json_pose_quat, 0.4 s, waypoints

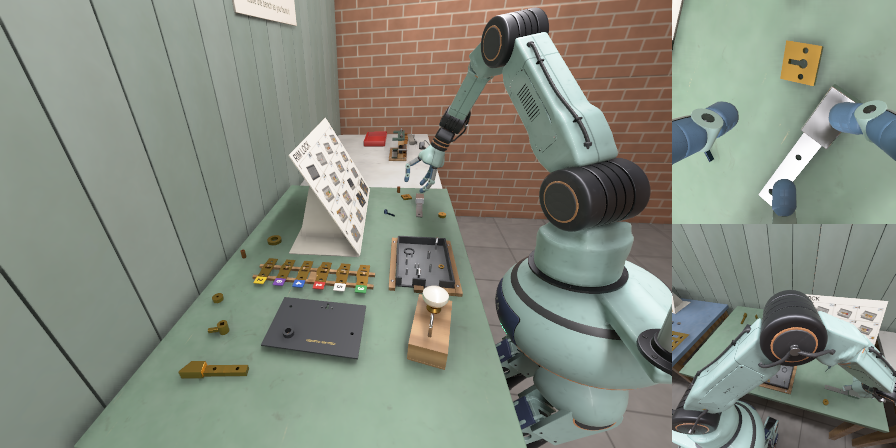R 260 -505 81, 40 -1 -92, -91 3 -40, 67, tips 0 -42 147, 35 21 146, -35 21 146. Base. Camera 317 599 524, 21 -85 -49, -98 -21 -6
{"arm": {"position": [0.260, -0.505, 0.081], "rotation": [0.144, -0.680, 0.703, -0.146], "gripper": 0.067, "thumb": [0.000, -0.042, 0.147], "index": [0.035, 0.021, 0.146], "middle": [-0.035, 0.021, 0.146]}, "base": [0.000, 0.000, 0.000]}

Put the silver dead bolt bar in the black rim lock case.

{"arm": {"position": [0.257, -0.520, 0.059], "rotation": [0.146, -0.676, 0.706, -0.151], "index": [0.036, 0.021, 0.146], "middle": [-0.036, 0.021, 0.146]}}
